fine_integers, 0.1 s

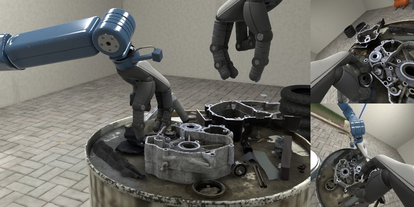R 598 -424 236, -3 -6 -100, 45 89 -7, 45, tips 22 33 176, 33 100 178, 9 100 178, -14 57 94, -30 55 85. L 649 -186 53, -8 0 -100, -99 12 7, 65, tips 21 -23 177, 33 -109 178, 9 -109 178, -14 -57 94, -30 -55 85. Camera -121 -595 366, 86 44 -27, 46 -89 0
59809,-42440,23606,-7218,-30408,1095,4510,2160,3328,17630,3343,9964,17818,856,9973,17780,-1394,5699,9352,-3012,5539,8460,64937,-18625,5323,20474,-23063,-767,6491,2117,-2319,17667,3344,-10931,17802,928,-10949,17754,-1422,-5744,9362,-3009,-5514,8486

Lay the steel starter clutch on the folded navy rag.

59800,-42426,23611,-7214,-30410,1089,4543,2155,3313,17631,3357,10040,17798,859,9970,17783,-1402,5744,9331,-3037,5542,8459,64998,-18632,5293,20375,-23152,-792,5949,2117,-2719,17666,3344,-10531,17802,928,-10549,17754,-1427,-5753,9359,-2970,-5504,8490
